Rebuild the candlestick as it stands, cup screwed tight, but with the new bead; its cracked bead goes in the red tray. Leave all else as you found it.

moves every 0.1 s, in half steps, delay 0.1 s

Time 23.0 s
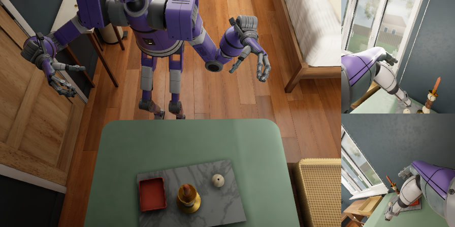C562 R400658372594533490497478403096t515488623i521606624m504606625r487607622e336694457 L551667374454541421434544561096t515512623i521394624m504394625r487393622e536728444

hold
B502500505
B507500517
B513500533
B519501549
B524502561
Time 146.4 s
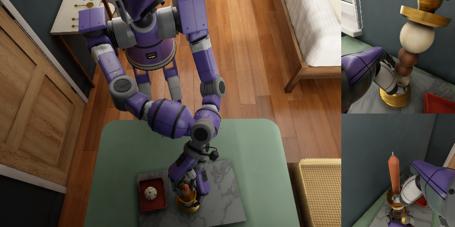C562 R495698280518582446405500468012t513528624i515566625m507545563r490543556e447657352 L496743279445570454436501577029t517484624i516424625m506455563r490457555e528716393

hold
R498500499t503509498i501492498
R498504499500494500500t500501500i500499500
R497504497500468500500t500499500i500501500
R493504494502442501500t500499500i500502500e390496462
R492504493502424501500t500498500i500502500 Lt496474494
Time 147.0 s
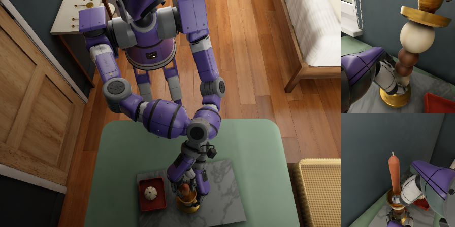C562 R495699279529582450413500450015t513526624i515568625m507545563r490543556e436656348 L496743279445570454436501577029t517484624i516424625m506455563r490457555e528716393

R492504493502406501500t500498500i500503500m500499500
R493504494502394501500
R493504494502396499500
R496504493502406499500e416502502
R500502494502416499500t502505500i500496500m499500511r500497510
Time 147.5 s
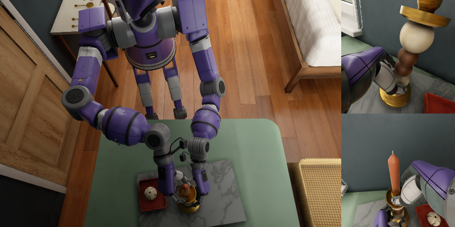C562 R494699279555583488479500402018t513524624i515571625m507544563r490543556e406656344 L496743279446570454436501577029t516484624i516424625m506455563r490457555e528716393

R500500492501426498500t502506500i500495500e477500501
R500500492501436498500i500495500
R501500490499440498500t500501500i500498500
R502500492501446498500t500506498i501493498
R503502497501468498500t500512497i502488497m500500497r500500497
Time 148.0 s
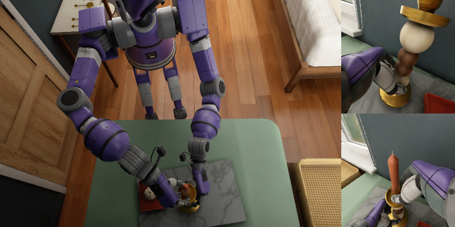C562 R494699278553582522538501407013t515528624i515567625m506544574r490540566e406661344 L496743279446570454436501577029t515484624i516424625m506455563r490457555e528716393

R502500499498496499500t501515496i503486496
R499500502498528499500i502487496m500500497r500500497
R499502504500548500500t501515496i502486496m500500497r500500497
R500502506500556500500m500500497e480470503
R502504509502564501500m500500497r500500497e496496501 Lt499474494
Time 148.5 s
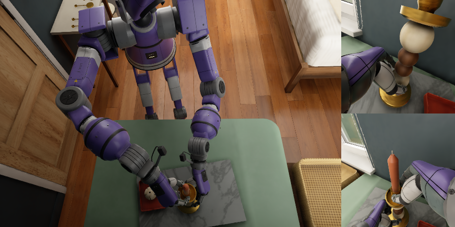C562 R494699279556582507513500401011t514529624i516566625m506544569r490541561e403656344 L496743279445570454436501577029t515484624i516424625m506455563r490457555e528716393

R502502507500576500500e521506498
R504502507500590500500m500500497r500501497
R506502508498602499500
R508502507500612500500t502514496m500500497r500501498
R509502505499606502500
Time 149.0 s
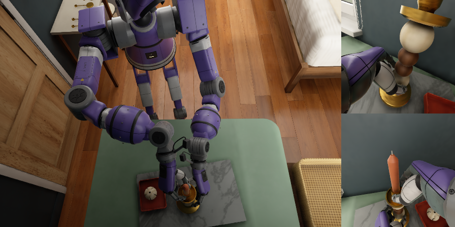C562 R495699279542582461431501428012t513528624i515566625m506544564r490542557e419656344 L496743279446570454436501577029t516484624i516424625m506455563r490457555e528716393

R507500504499590502500
R508502502499578502500t504514497i501487497m500501499r500501499
R504502501501556502500t502507499i501494499r500501500
R501502502501528502500t501500500i501500500m500500501r500500501
R497502497500490500500t500499500i501500500m500499501r500499501
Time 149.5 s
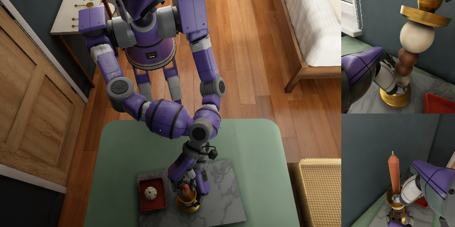C562 R495699280519582446406500466014t513527624i516568626m506544563r490542557e446658352 L496743279445570454436501577029t516484624i517424625m506455563r490457555e528716393

R493504494500454500500t500498500i500501500r500499500e410502465
R492502493502432501500t500498500i500501500
R491504495502416501500t500497500i500503500
R492502493502398501500i500502499
R492504491502392501500
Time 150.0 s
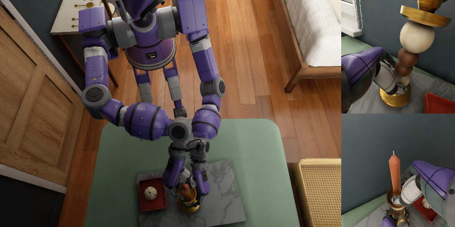C562 R495699279549582471450499413018t513524624i516570625m506544564r490542556e418657344 L496743279445570454436501577029t516484624i517424625m506455563r490457555e528716393

R494502492502402499500t501499500m500500504r500499504
R498502491502410499500t502503500i499500500m500500511r500499510e436498504
R498500491501422498500t502506500i499497501e468494501
R499496489499432498500r500500505
R499498489501440498500t501505500i500495500
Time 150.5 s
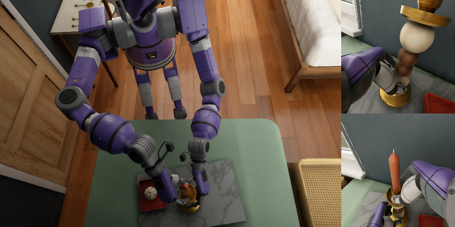C562 R494699279556583508513500401014t515528624i515569626m506544574r490540566e403657344 L496743279445570454436501577029t516484624i517424625m506455563r490457555e528716393

R501498490501442498500t501502499
R502500494499462498500t500507498i501492498m500500498r500500499
R502500499499488498500t500513496i502487496m500500497r500500497
R500500500500520500500m500500497 L499514502
R499500504499542502500t500508498i501493498m500500497r500500497
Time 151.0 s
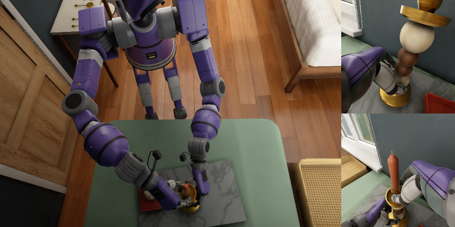C562 R494699278554582517530500405012t514528624i515567625m506544571r490540563e406661344 L496743279445570454436501577029t516484624i517424625m506455563r490457555e528716393

R498502506500554500500t501506499i501495499m500500497r500500497e477468501
R500502506500560500500t502507499i501494499m500500497r500500497e491492502
R500502506502574501500t502508498i501491498m500500497r500500497e513506500
R504502507500586500500t501509498i501489498m500500497r500501497
R506502508498600499500t501511497i502488497m500500497r500501497
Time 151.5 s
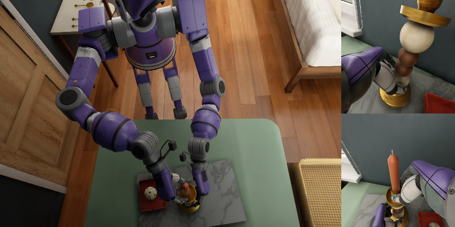C562 R494699279555582487476501403012t515529624i515567625m507544567r490541559e406658344 L496743279446570454436501577029t516484624i516424625m506455563r490457555e528716393

R507500506498608499500t501512497i502487497m500500497 Lt500474494
R507500504500606500500t502514496i502486496r500501498
R507500504499592502500m500501498
R508500502501582502500r500501499
R506502502501564502500t502508498i501492498
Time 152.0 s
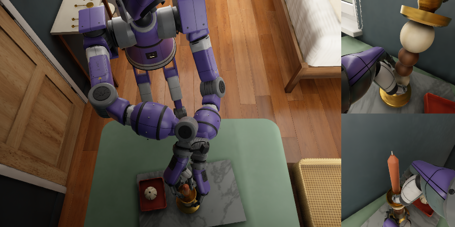C562 R495699279528582449412500453012t513528624i515566625m507545563r490542556e437658348 L496743279446570454436501577029t516484624i517424625m506455563r490457555e528716393

R503502503499538502500t500501500i500499500m500499501
R498502499499500502500t500499500i500501500r500499501
R495502496502462501500t500498500
R492502493502436501500t501498500i501501500
R490502493502420501500t501497500i501502500
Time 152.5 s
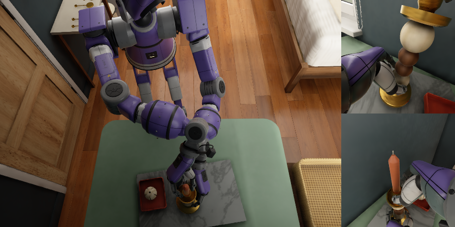C562 R495699279531582451416499446015t513525624i515568625m507544564r490542557e433658347 L496743279446570454436501577029t516484624i517424625m506455563r490457555e528716393

R492502493502404501500t500497500
R492502491502394499500i500502500
R494502492502398499500t500499500m500500503r500500502
R498502493502408499500t501500500i499501500m500500506r500499505
R500500492501420498500t502505500i499495500m500500510r500499509e460496503
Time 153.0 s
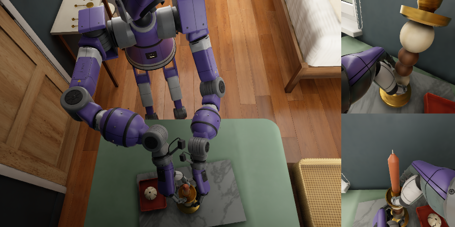C562 R494700279555583492484500401019t513523624i516571626m507544567r490541559e405658344 L496743279446570454436501577029t516484624i517424625m506455563r490457555e528716393

R499498489501430498500r500499507e483498501
R500496487501436498500t501504500i500499500
R501498490501438498500t500504500
R502498494499454498500t500502500i501494499
R501500496499478498500t500507498i501488497m500500498r500500498
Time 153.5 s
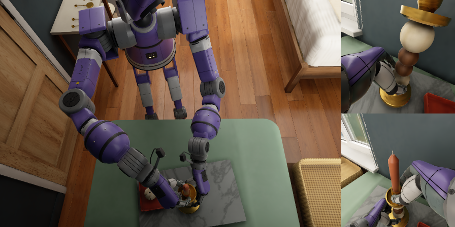C562 R494699278553582522537501407014t515527625i515568626m507544575r490540566e407662344 L496743279446570454436501577029t516484624i517424625m506455563r490457555e528717393

R500502500500510500500t501512496i502484496m500500497r500500497
R499502504500538500500t501514496i502485496m500500497r500500497
R498502506500554500500m500500497r500500497e472462502
R498502508500558500500m500500497r500500497e485482502
R500502508502568501500i502485496m500500497r500500497e506502500
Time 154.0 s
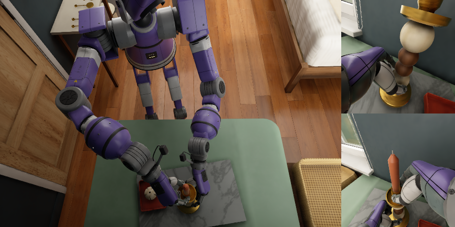C562 R494699279557582505509500400012t515528624i515567625m507544570r490540561e403657344 L496743279446570454436501577029t516484624i517424625m506455563r490457555e528716393

R502502509500582500500m500500497r500500497e532506497
R504502507500594500500
R506500508500606500500t502512497m500500497r500501498
R508500507499610502500
R508500507499598502500t502514496i502486496m500500497r500501498
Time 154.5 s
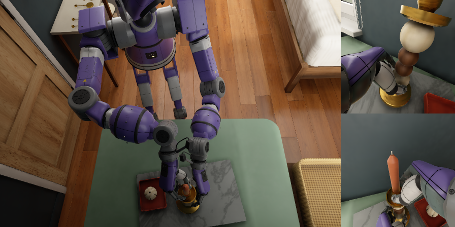C562 R495699279543582462432501426012t514527624i515566625m507544565r490541558e422658344 L496743279446570454436501577029t516484624i517424625m506455563r490457555e528716393

R507500504499584502500
R507502504499572502500t502511497i501490497r500501499
R505502504499546502500t501504499i500497499m500500501r500500501
R501502502501514502500t501500500i500501500
R495502496502474501500t500498500
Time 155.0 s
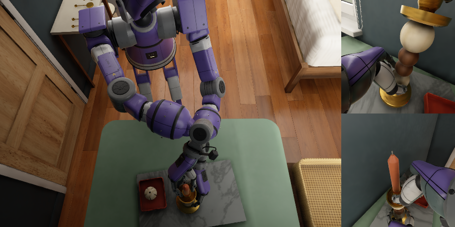C562 R495699279519582446406500466013t514527624i515568626m507544565r490542557e445659351 L496743279445570454436501577029t516484624i517424625m506455563r490457555e528716393

R493502496502442501500t500498500i500501500
R489502495500424500500t500497500i500501500
R492500493502406501500t500496500i500503500
R492500491502394501500t500497500
R494500492502396499500m500500503r500499503
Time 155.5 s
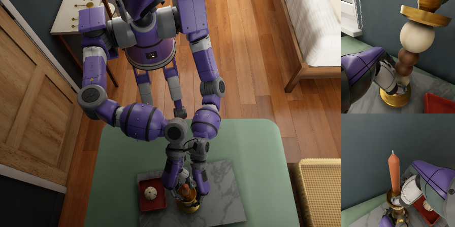C562 R495699279548582470448500414020t514522624i515570626m507544565r490542557e415657344 L496743279445570454436501577029t516484624i517424625m506455563r490457555e528716393

R496502493502406499500t501500500m500500506r500499505
R498500491501414498500t501504501i500495500m499500509r500499508e451498502
R499500489501426498500i500494500e477496501
R500496487499436498500t500505500i500499500
R501498490501440498500t500506500
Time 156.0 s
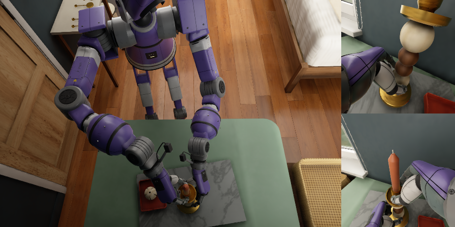C562 R494699279555582513522501402015t515527625i515569626m506544574r490540566e404658344 L496743279446570454436501577029t516484624i517424625m506455563r490457555e528717393

R502498492499448498500t500506500
R502500494499470498500t501503499i501495499
R501502498498500499500t501508498i501489498m500500498r500500498
R500500500499530502500t501513495i502485496m500500497r500500497
R498502506500550500500i502487497m500500497r500500497
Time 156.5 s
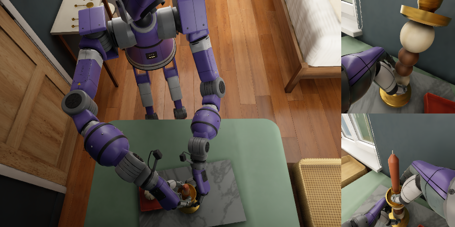C562 R494699278554582518531500405012t515528625i515566625m506544573r490540564e405660344 L496743279446570454436501577029t516484624i517424625m506455563r490457555e528717393

R498502508500556500500t501509497i501493498m500500497r500500497e481476501
R500502508502564501500t501509498i500492498m500500497r500500497e498502501
R502502507502578501500t502510498i501488497m500500497r500500497e523508499
R502502507500592500500t501508499i501489498m500500497r500500497
R504500507498602499500t501509498i501488497m500500497r500501497
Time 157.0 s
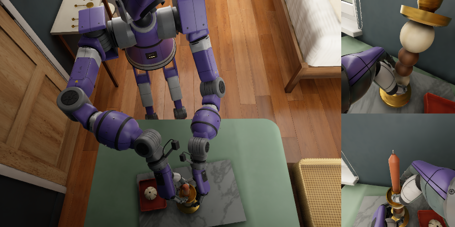C562 R494699279554582483470501405012t515528624i516567626m506544568r490540559e408658344 L496743279446570454436501577029t516484624i517424625m506455563r490457555e528717393

R507500506498612499500t501512497i501488497m500500497
R508500507499604502500t501514496i501487496m500500497r500501498
R507500504499588502500t503515495i502487496m500500497r500501498
R507502504502576501500t503515496m500501498
R505502504502554501500r500502499
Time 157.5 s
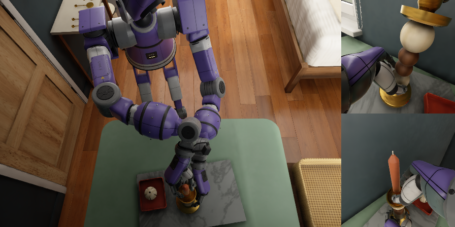C562 R495699279522582447407501462012t514528624i515566625m506545563r490542556e440658349 L496743279446570454436501577029t516484624i517424625m506455563r490457555e528717393

R501500502499526502500
Rt503514497i502488497
Rt502509498i501492498
Rt502506499i500495499
Rt501503499i500498499
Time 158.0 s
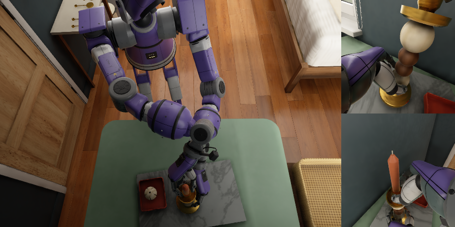C562 R495699279518582445405500468013t515527625i515567625m506545563r490544555e446659352 L496743279446570454436501577029t516484624i517424625m506455563r490457555e528717393

R498500499502498501500t499500500i501500500
R497500497502478501500t500499500i501501500
R495502494500448500500t500499500i500502500
R492502493501430498500t500498500i500502500
R490502493502412499500t500497500i500503500
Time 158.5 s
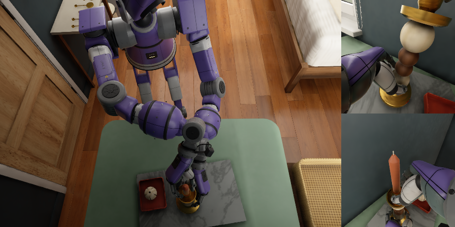C562 R495699279533582453419500442017t515525625i516569625m506545563r490544555e431658346 L496743279446570454436501577029t516484624i517424625m506455563r490457555e528717393

R492502491502396501500i500501500
R494502492502392501500
R496502493501404498500m500499504r500498504
R498500491501412498500t500504500i499499500m500499512r500497511e441500503
R498500491501422498500t500506500i499496500e468496503
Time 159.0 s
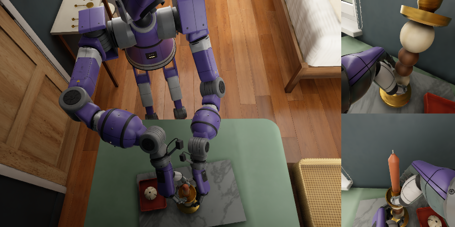C562 R494700279556583498497500400016t515525625i515570625m506543571r490541563e404658344 L496743279446570454436501577029t516484624i517424625m506455563r490457555e528716393

R501496490501434498500t500506500m500500506e493506502
R501500490501438498500t500505500i500495500r500500501e513526500
R503500490499442498500t501503499i501497499
R504500495499464498500t501509498i502491498m500500498r500500498
R502500499501490498500t501514495i502487496m500500497r500500497
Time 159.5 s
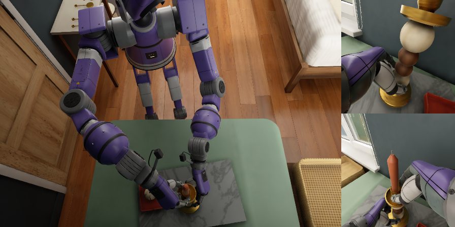C562 R494699278553582522538500408013t515528625i515567625m506544574r490541565e407662344 L496743279446570454436501577029t516484624i517424625m506455563r490457555e528716393

R499500502500522500500t501515495i502486496m500500497r500500497
R499500504500544500500t501510497i501491498m500500497r500500497
R498500506500556500500t501506499i500495499m500500497r500500497e477468501
R500502506500560500500t501507499i500494499m500500497r500500497e491494502
R502502507500574500500t502508498i501492498m500500497r500500497
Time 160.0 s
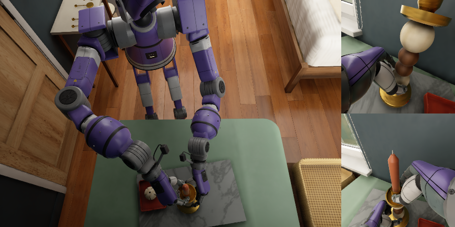C562 R494699279557582499498500400012t514528624i515568625m507544568r490541560e403658344 L496743279446570454436501577029t516484624i517424625m506455563r490457555e528716393

R502502507500586500500t502509498i501490498m500500497r500501497e543502496
R504500507500600500500t502511497i502489497m500500497
R506500508500612500500t502513497i502488497m500500497r500501498 Lt500473494
R508500507499606502500t502514496i502487496m500501498r500501498
R507500504499592502500t503515496m500501498
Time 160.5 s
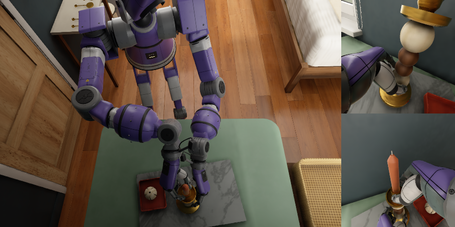C562 R495699279536582455422500437012t514528624i516566625m507544564r490542556e425658345 L496743279446570454436501577029t517484624i517424625m506455563r490457555e528717393

R508500502499578502500r499501499
R506500502499562502500t502508498i500493498
Rt500501500i500499500m500500501r500500501
R496502499502496501500t500499500i501500500r501499501
R493502496502460501500t501498500i501501500
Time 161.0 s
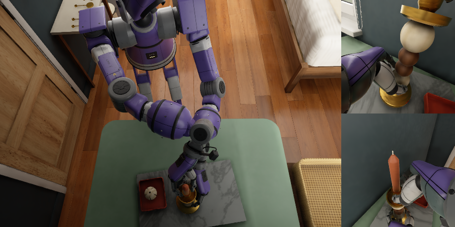C562 R495699279520582446407500464014t513527624i515568625m507545563r490542556e444659351 L496743279445570454436501577029t517484624i517424625m506455563r490457555e528717393

R491502495502436501500t501498500i501502500
R492502493502418501500t500498500i500503500
R492502491502400501500t500498500i500501500
R492504491502394501500
R494502492502400499500t501498500m500499502r500499502
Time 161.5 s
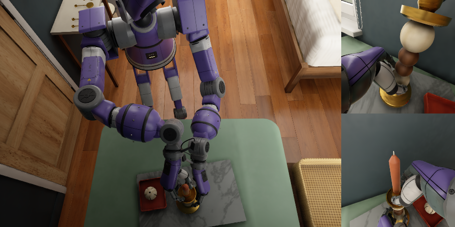C562 R494699279550583474455499411019t514524624i516570625m507545564r490542556e413657344 L496743279446570454436501577029t517484624i517424625m506455563r490457555e528717393

R498502493502408499500t502501500i499501500m500499508r500498507e428502504
R500500492501420498500t501506500i499496500m500499510r500499509e462496503
R498500491501430498500e485502502
R499498489501436498500t500505500i500498500
R501500490501440498500t500501500i500498500
